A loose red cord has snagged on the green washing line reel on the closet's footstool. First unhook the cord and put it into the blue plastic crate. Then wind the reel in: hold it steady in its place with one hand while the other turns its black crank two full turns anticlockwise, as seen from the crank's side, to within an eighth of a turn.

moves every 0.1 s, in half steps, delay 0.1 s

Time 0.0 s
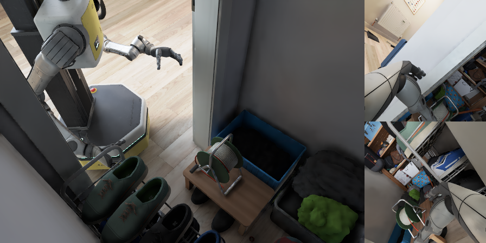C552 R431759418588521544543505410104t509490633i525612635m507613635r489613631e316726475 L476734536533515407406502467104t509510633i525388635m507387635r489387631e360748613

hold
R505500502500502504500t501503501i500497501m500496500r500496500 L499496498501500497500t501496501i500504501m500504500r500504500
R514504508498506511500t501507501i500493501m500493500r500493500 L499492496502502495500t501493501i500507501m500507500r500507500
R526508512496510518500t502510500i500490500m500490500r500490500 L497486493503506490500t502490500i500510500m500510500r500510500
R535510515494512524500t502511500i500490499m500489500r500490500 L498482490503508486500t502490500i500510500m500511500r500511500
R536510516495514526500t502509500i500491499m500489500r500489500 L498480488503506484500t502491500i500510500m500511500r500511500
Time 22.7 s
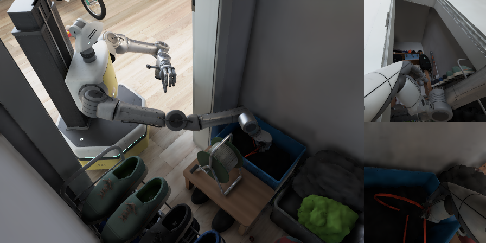C552 R593808452492600498599507493000t518546635i526552635m505555636r489551632e483754457 L473740498504536407468589533053t513484634i525415636m506414635r489413631e455784630

Rt506542476
Rt506542476
Rt506542476
Rt506541477i493478489m501487493r500501500
R496498500t502523488i497495497m501500497r500511502
Rt497489499i500518502m502517501r500530502
Rt495467500i501535501m500532501r500536501
Rt494461501i501532500m502532500r500524499
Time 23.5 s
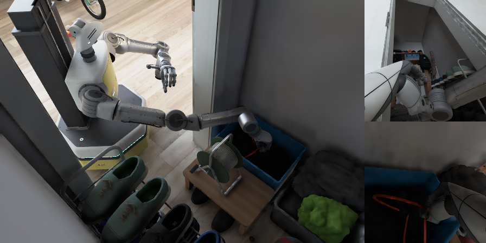C552 R593808452492600498599508493000t518547634i525555636m504557635r489557633e483754457 L473740498504536407468589533053t513484634i525415636m506414635r489413631e455784630

Ri499523499m501519499r500510498
Rt498490499m502509499r500506498
Ri499503499m500503500
hold
hold
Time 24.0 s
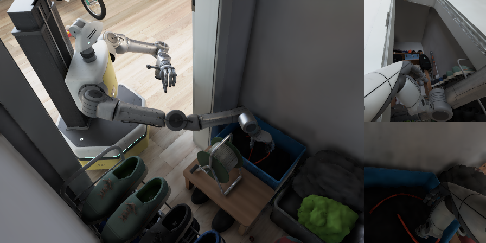C552 R593808452492600498599508493064t512510634i525591636m507590635r489589632e483754457 L473740498504536407468589533053t513484634i525415636m506414635r489413631e455784630

hold
hold
hold
hold
R496496501
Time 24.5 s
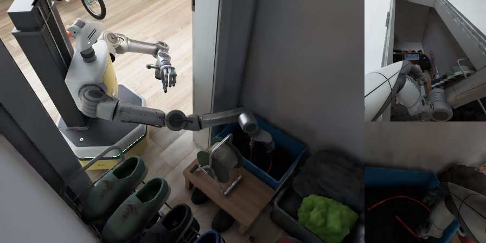C552 R593808452492600498599508493064t512511634i525591635m506591635r489592631e483754457 L473740498504536407468589533053t513484634i525415636m506414635r489413631e455784630

R496490501
R496478501
R496458500
R496440500
R498426501
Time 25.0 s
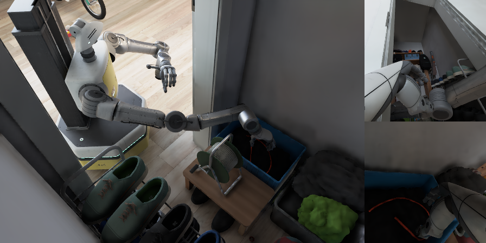C552 R592802452492600498599507493064t512511634i525591635m506591635r489592631e483754455 L473740498504536407468589533053t513484634i525415636m506414635r489413631e455784630

R498422501
R496426501
R496436500
R498440501
R498448501
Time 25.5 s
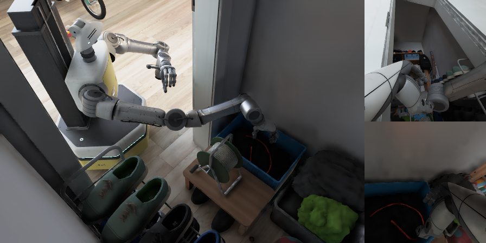C552 R592784452493600498599507493064t512511634i525591635m506591635r489592631e484747453 L473740498504536407468589533053t513484634i525415636m506414635r489413631e455784630

R498468501
hold
R496498501
hold
hold
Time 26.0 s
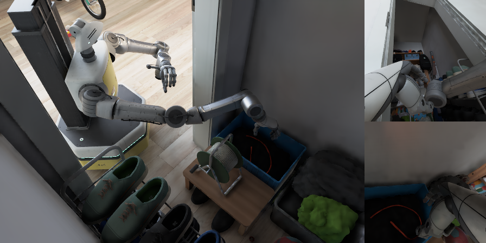C552 R593779452492600498599508493064t512511634i525591635m506591635r489592631e485742454 L473740498504536407468589533053t513484634i525415636m506414635r489413631e455784630

hold
hold
hold
R496496501
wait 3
Rt500499500i500501500m500498499
Rt499494501i498507501m499484493r500491498
Rt498487501i495515501m499465476r499467485
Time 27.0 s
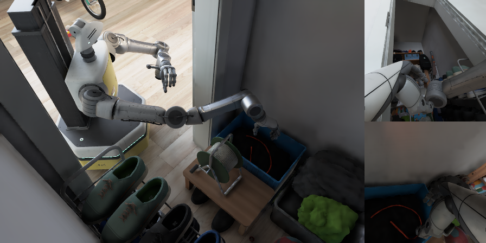C552 R592779452492600498599507493064t512510634i525592635m506590635r489591631e485743453 L473740498504536407468589533053t513484634i525415636m506414635r489413631e455784630

Rt497483499i493518499m500462458r500456464
Rt498486498i494513498m502474456r500463451
Rm501490470r502484460
Rr501496479
Rm500499495r501499492
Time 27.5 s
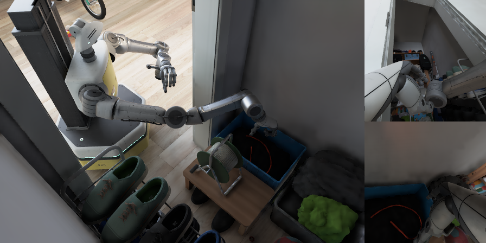C552 R592779452492600498599507493072t509491633i517612635m506547583r489543578e485743453 L473740498504536407468589533053t513484634i525415636m506414635r489413631e455784630

Rt500501500i499499500r500501495
R496494495500500496500t501506501i499496501r500501496 L499498498
R491488486501502491500t502510501i500493501 L500496496504500499500
R484480470503506484500t502511501i500493500 L505494490508498499500
R476466453505510474500t502511500i500494499 L508492486513498500500
